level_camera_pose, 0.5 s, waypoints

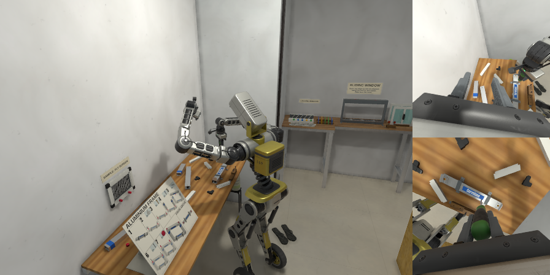R 66 835 1778, 0 100 0, -32 0 95, 28. L -131 544 1688, -3 62 79, 88 39 -27, 48. Base. Camera 1061, -2 39 92, 100 6 0
R516709694500600500468500595028 L467636672497562579588539473048 B500500500

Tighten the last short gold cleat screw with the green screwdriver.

R512709683500600500410500544000 L467630672497562579588539473048
